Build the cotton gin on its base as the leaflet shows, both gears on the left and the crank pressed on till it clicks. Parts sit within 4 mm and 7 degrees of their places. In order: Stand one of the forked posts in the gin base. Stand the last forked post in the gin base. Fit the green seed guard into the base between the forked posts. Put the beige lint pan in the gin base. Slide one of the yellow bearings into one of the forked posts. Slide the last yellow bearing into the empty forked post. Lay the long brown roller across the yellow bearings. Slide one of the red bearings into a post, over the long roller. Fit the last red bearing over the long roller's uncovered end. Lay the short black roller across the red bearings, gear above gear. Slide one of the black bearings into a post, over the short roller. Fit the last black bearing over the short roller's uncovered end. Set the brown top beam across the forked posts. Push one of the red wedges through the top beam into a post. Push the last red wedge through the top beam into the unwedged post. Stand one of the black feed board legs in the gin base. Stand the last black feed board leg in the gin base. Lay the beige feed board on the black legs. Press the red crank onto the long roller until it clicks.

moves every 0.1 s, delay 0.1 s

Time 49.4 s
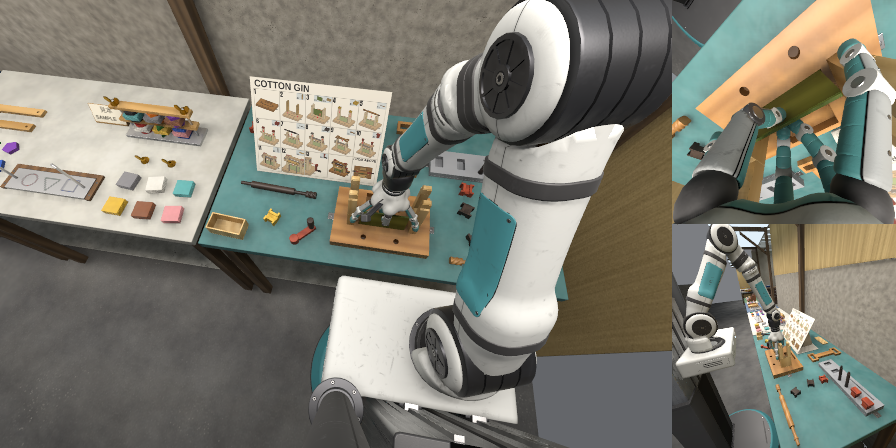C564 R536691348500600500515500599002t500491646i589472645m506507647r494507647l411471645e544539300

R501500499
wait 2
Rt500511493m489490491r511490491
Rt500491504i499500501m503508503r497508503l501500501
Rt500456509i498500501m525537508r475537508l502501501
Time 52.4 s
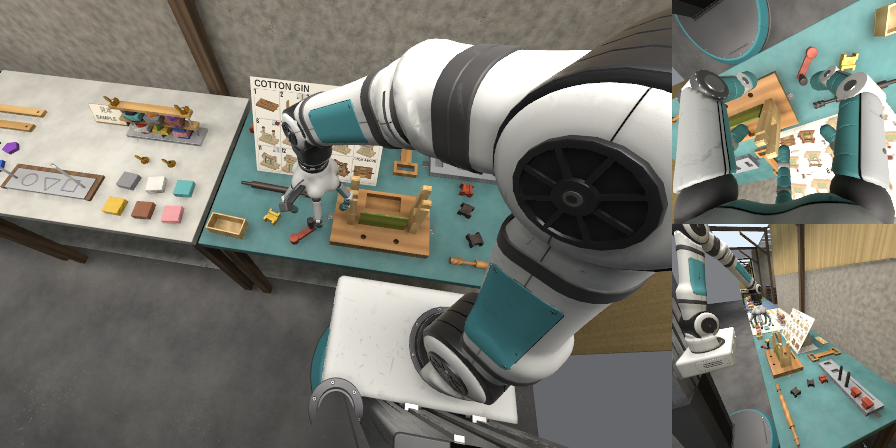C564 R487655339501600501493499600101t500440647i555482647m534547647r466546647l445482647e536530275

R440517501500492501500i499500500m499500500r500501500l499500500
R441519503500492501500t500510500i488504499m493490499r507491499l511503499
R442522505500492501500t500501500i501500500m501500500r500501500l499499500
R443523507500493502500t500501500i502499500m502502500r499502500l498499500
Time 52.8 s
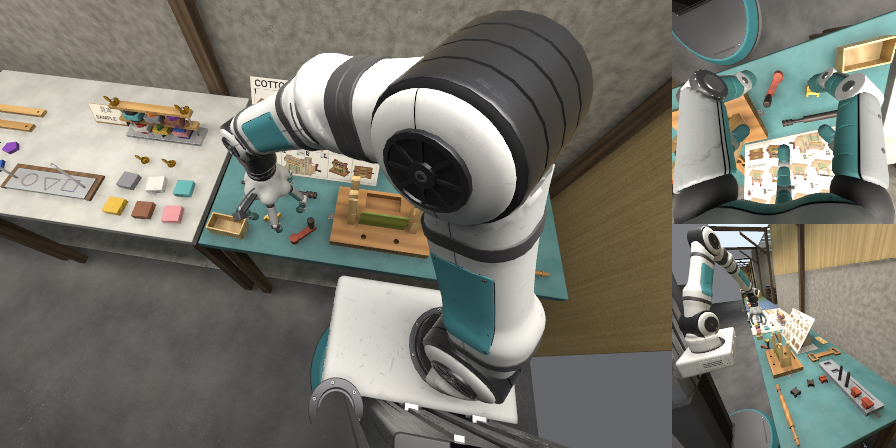C564 R464661339501600501483500599100t500439647i554483647m533546647r467546647l446483647e520538285

R444525509500493502500t500499499i507498500r496505500l494498500
R446527510500493501500t500501500m502503500l497499500
R448531512500493501500
R451534512500493501500
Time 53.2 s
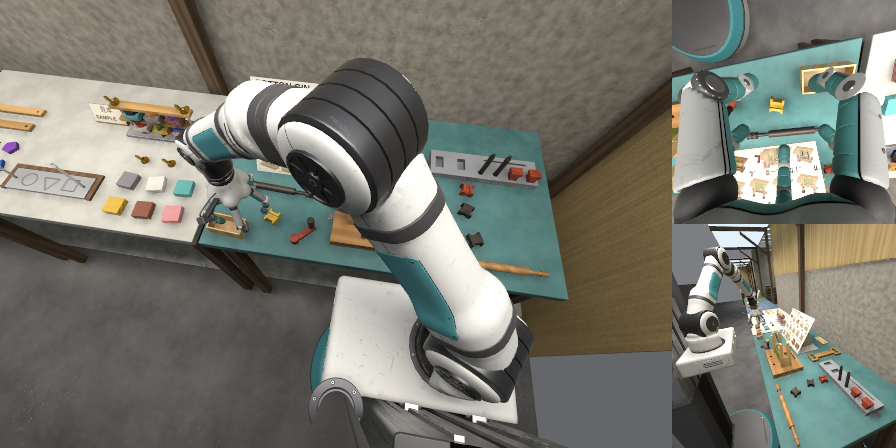C564 R436673343501600500471500596099t500442646i554482646m534546647r467546646l446482646e503552293

R460534510501494501500
R471532508501496501500
R484525505
R494517502
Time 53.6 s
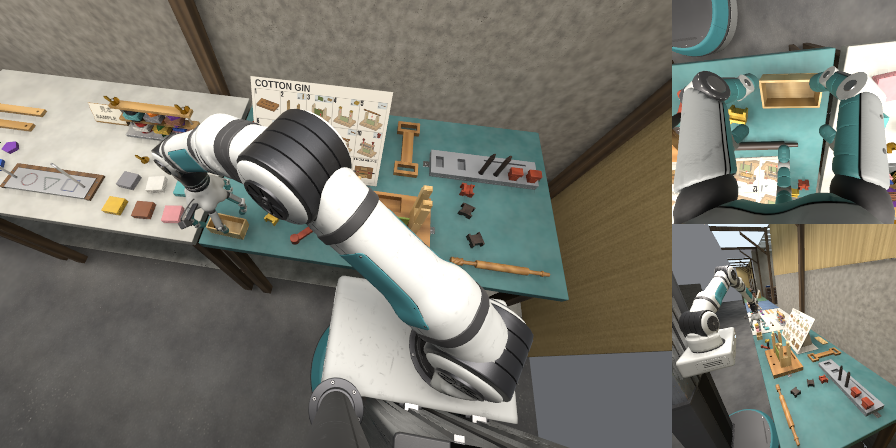C564 R419685348501600500464500593099t500442647i555482646m534547647r466546646l445482646e490570299

R499508500
R500503499500499501500
hold
hold
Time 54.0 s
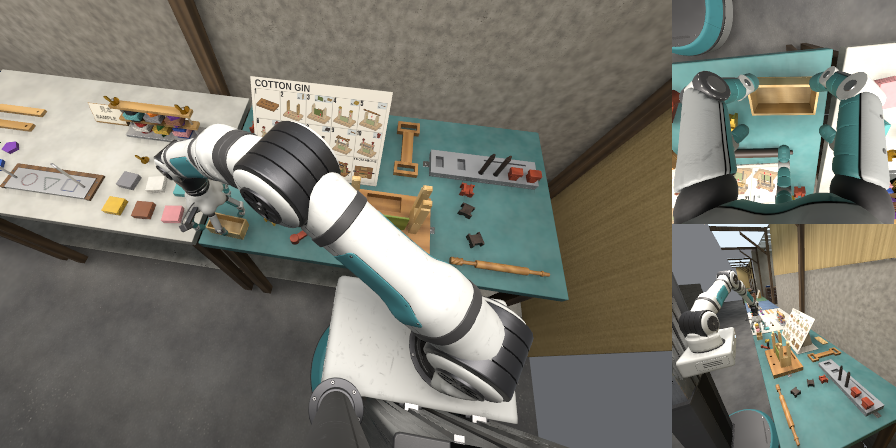C564 R416692349500600500462500593099t500442647i555482646m534547647r466546646l445482646e487574300

hold
Rt500511499i492503500m507509499r505493500l489497499
hold
Rt500509500i492502501m506508500l490497500
Ri494501500m503505500r503496500l494498500
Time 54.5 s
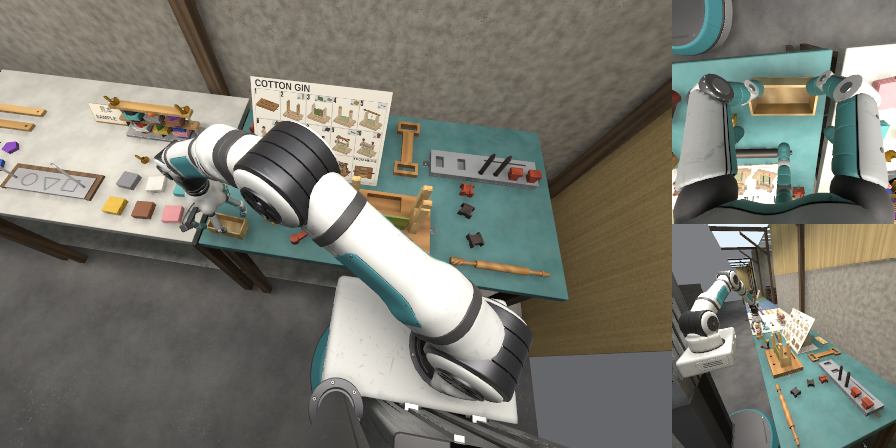C564 R416692349500600500462500592095t500452646i549484646m539554646r470541646l437480646e487574300

Rm502504500l496498500
Ri498501500m502504500l496499500
hold
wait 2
R501508497
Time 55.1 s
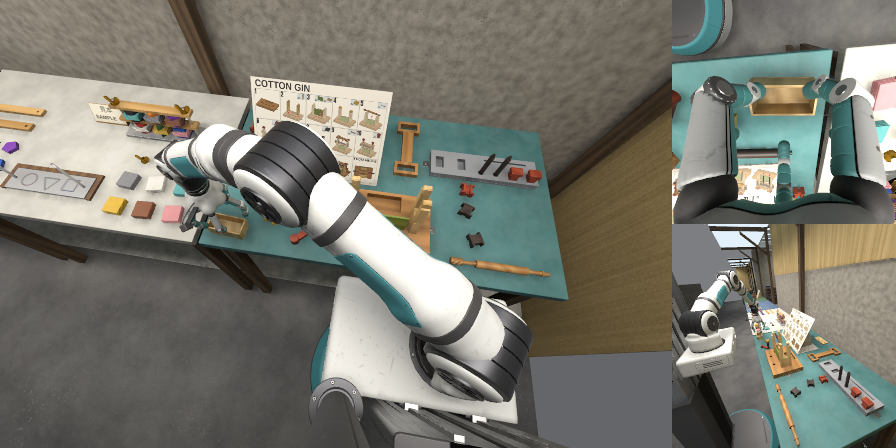C564 R416692349500600500462500592095t500453647i545486647m543559646r472539646l431478646e487574300

R501519496500499500500
R500526496
R500526497
R501520499
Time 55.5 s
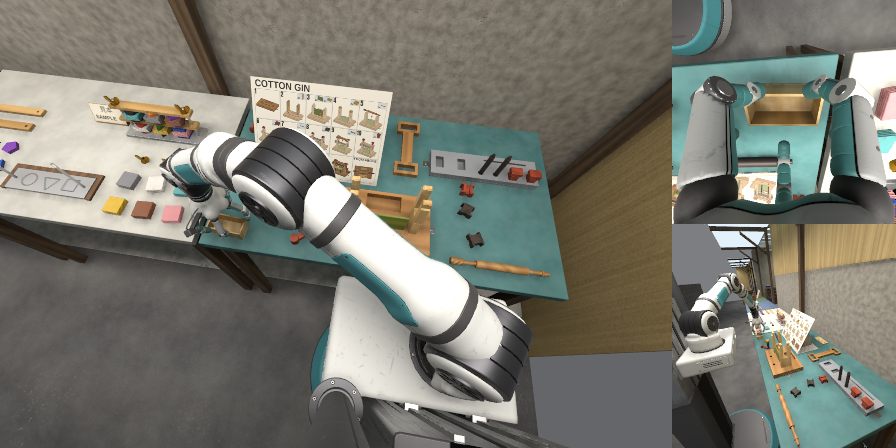C564 R416699348500600500461500592096t500453647i545486647m543560646r472538646l431478646e485578301

R501511500
R502504499
R501500499
hold
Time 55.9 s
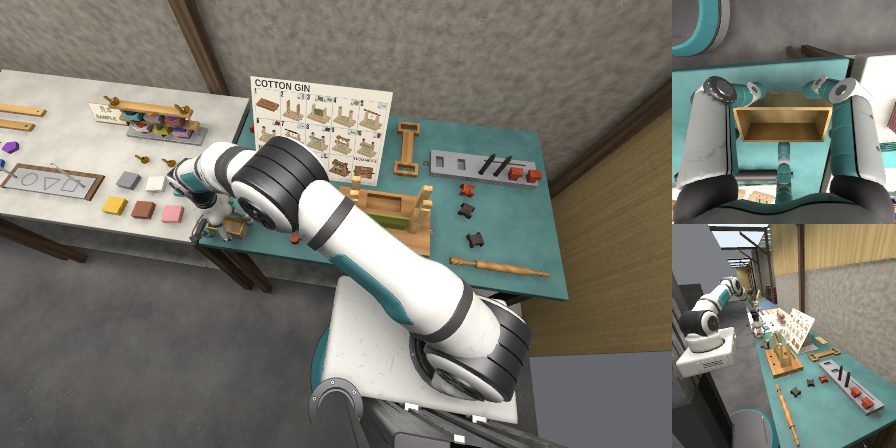C564 R416706348500600500461500592096t500453647i545486647m543560646r472538646l431478646e484582302

hold
Rt500502500i498500500m499498500r501499500l503501500
Rt500506500i495502500m497495500r503496500l506502500
Rt500509500i492503500m495492500r505493500l509503500
Rt500510500i490503500m494491500r506491500l510503500
Rt500511500i489503500m493491500r507491500l511503500
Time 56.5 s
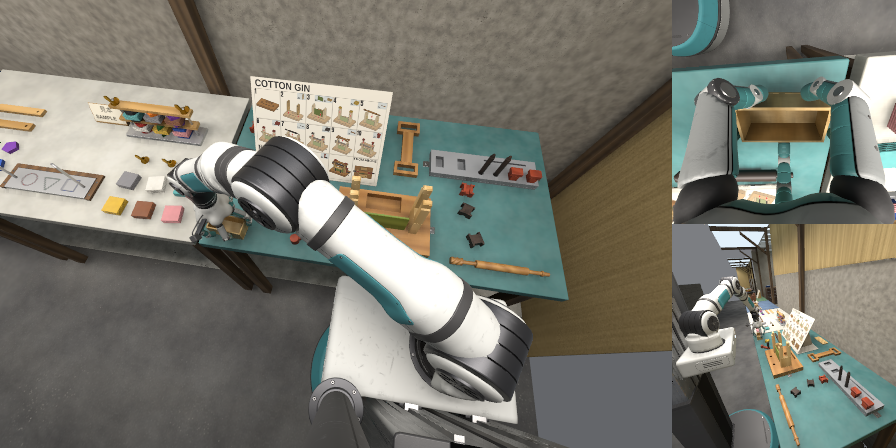C564 R416706348500600500461500592086t500459647i541487647m540555646r474535646l436479646e484582302

Rt500501500i495501500m500499500r506492500l501500500
Rt500503499i497501499m497496501r502498499l505501501
R501499499t500508496i491504496m492489500r506492496l512504500
Rt500514495i484507493m487483499r509487493l520507499
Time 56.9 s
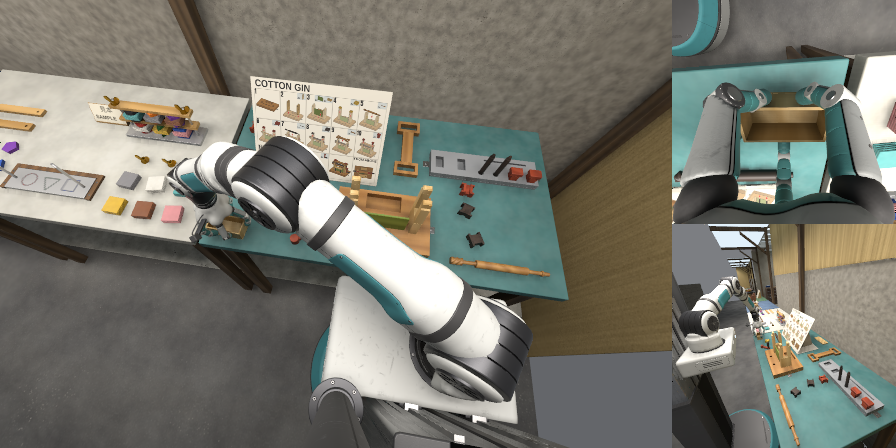C564 R416706348500600500461500592077t500463647i535488647m539553646r478530647l439480646e484582302

Rt500515495i483507493m486481498r511484493l522507498
Rt500513495i484507493r511484493
Ri485507494m486481498
Ri486508494
Rr511484492
hold
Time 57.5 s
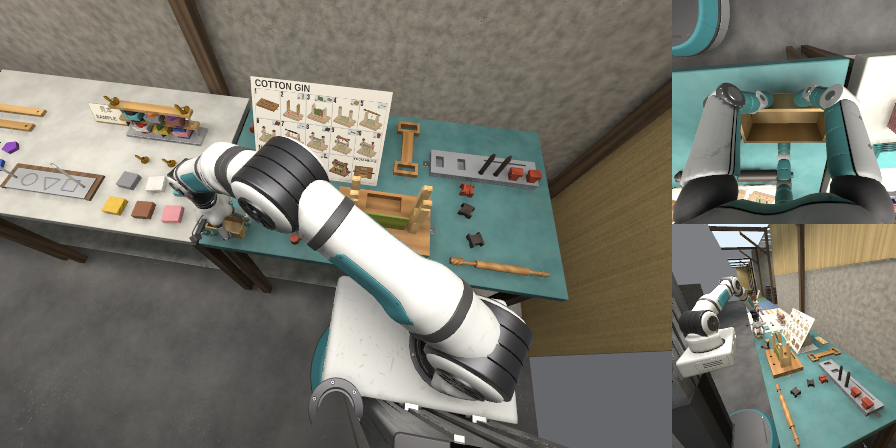C564 R416706348500600500461500592075t500465646i532488646m538552647r478530647l440481647e484582302

R501498499
R501491499i487509494m485482497
R501482499
R501472499
R501468499m486482498l521508497
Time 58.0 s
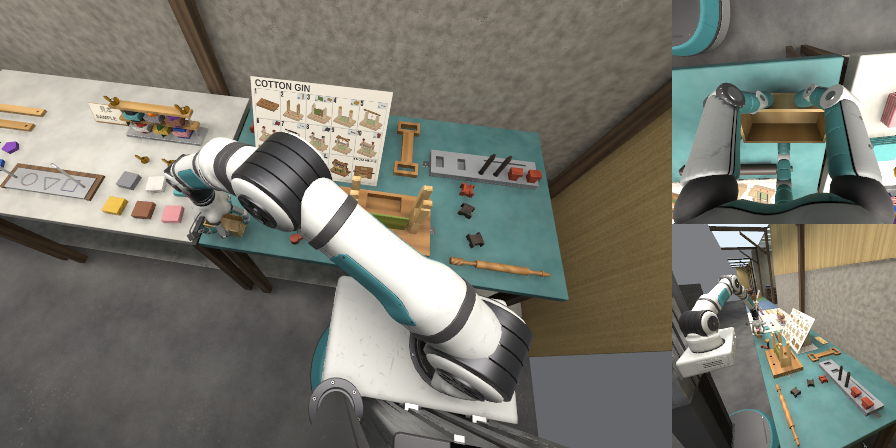C564 R416701348500600500461500592075t500466646i532489646m537552646r478530646l440481647e485579301

R501474499
R501484499
R501492499
Ri488509495
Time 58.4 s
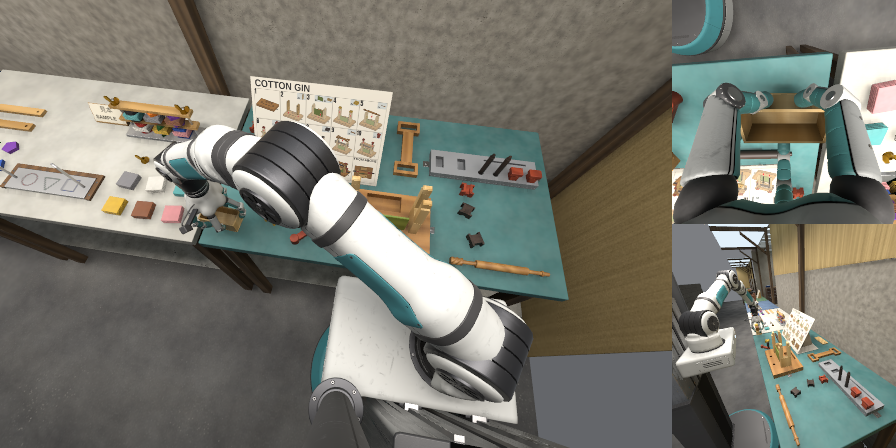C564 R416692348500600500461500592075t500466646i532489646m537552646r478530646l440481646e487573300

hold
hold
R504489501
R510477504
R525467511
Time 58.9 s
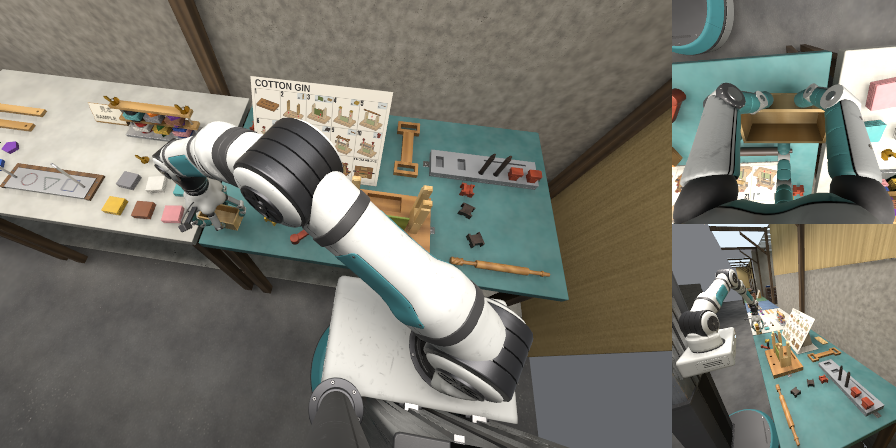C564 R417688348500600500461500592075t500466646i532489646m537552646r478530646l440481646e488572299

R539462516500499500500t500511496i488510495m486482498l521509498
R548462519
R552466520
R554469519500499499500
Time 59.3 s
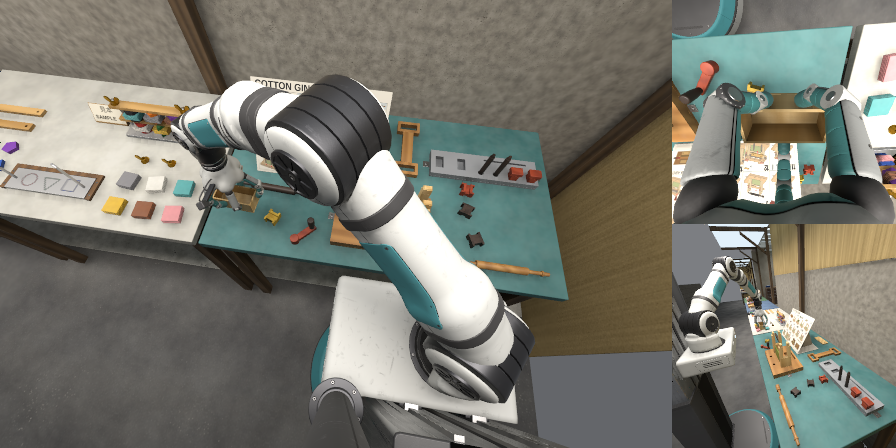C564 R434673356499600500460499592075t500466646i532489646m537552646r478531646l440481646e499558299

R555471517
R557474516501499500500
R559475514i489511495r510483492
R560476512500499499500
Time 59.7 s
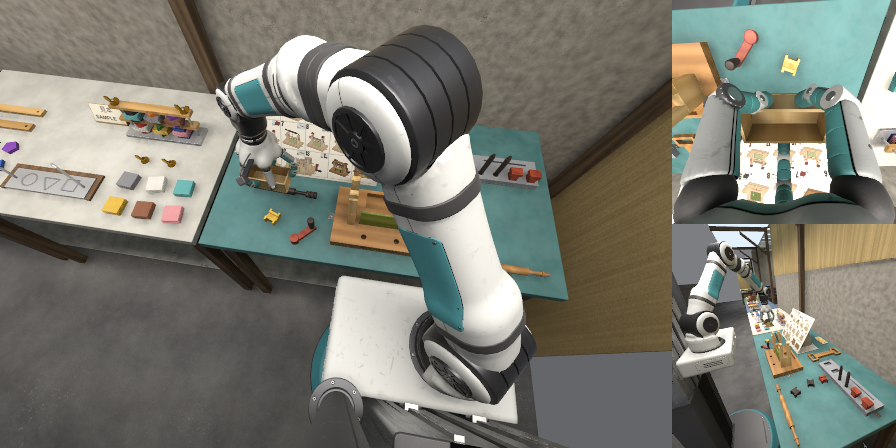C564 R459661364499600501459499591075t500466646i532489646m537552646r478531646l440481646e515546297

R560478510
R561480509500499499500
R562481507
R562483504
